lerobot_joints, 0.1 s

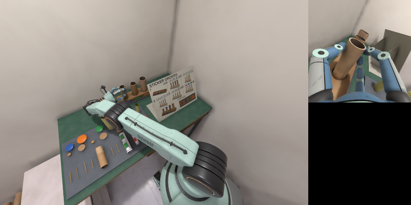R joints -25 78 41 -83 104 -144, 644 45 144, 16 -99 0, -99 -16 -1, 35, tips 0 -45 147, 13 9 147, -13 9 147. Torso joints 303. Base. Camera 34 168 700, 53 -35 -77, -56 -83 0
{"j1.pos": -24.9, "j2.pos": 78.0, "j3.pos": 40.6, "j4.pos": -83.3, "j5.pos": 103.9, "j6.pos": -144.0, "grip.pos": 25, "thumb_x.pos": 0.0, "thumb_y.pos": -44.8, "thumb_z.pos": 147.3, "index_x.pos": 13.3, "index_y.pos": 8.7, "index_z.pos": 146.8, "middle_x.pos": -13.2, "middle_y.pos": 8.6, "middle_z.pos": 147.0, "t1.pos": 302.6, "forward.pos": 0.0, "left.pos": 0.0, "turn_left.pos": 0.0}

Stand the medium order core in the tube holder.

{"j1.pos": -24.8, "j2.pos": 80.4, "j3.pos": 38.3, "j4.pos": -83.3, "j5.pos": 103.8, "j6.pos": -144.0, "grip.pos": 14, "thumb_x.pos": 0.0, "thumb_y.pos": -32.7, "thumb_z.pos": 145.3, "index_x.pos": 11.1, "index_y.pos": 1.1, "index_z.pos": 144.6, "middle_x.pos": -9.7, "middle_y.pos": -0.3, "middle_z.pos": 144.0, "t1.pos": 302.7, "forward.pos": 0.0, "left.pos": 0.0, "turn_left.pos": 0.0}
